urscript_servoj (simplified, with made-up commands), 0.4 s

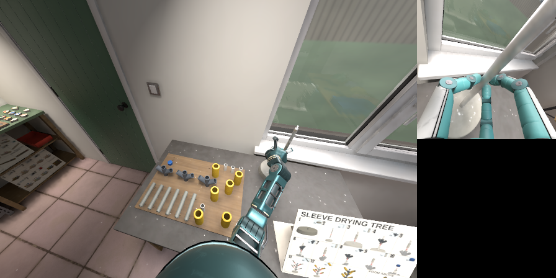R joints 31 29 80 41 -45 64, 674 -334 216, 67 -65 -35, -70 -72 0, 14, tips 0 -20 152, 12 7 150, -10 6 150. Torso joints 691. Base. Head 8 43. Camera 111 12 792, 72 10 -68, 14 -99 0
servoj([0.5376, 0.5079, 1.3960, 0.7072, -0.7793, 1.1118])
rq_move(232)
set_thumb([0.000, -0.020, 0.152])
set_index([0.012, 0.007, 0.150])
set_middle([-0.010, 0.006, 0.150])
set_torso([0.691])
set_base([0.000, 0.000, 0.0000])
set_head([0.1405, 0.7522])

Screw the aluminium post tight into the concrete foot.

servoj([0.3755, 0.5382, 1.3337, 0.0202, -0.5697, 1.7845])
rq_move(255)
set_thumb([0.000, -0.003, 0.144])
set_index([0.000, -0.002, 0.143])
set_middle([0.002, -0.005, 0.141])
set_base([0.000, 0.000, -0.0002])
set_head([0.1419, 0.7526])
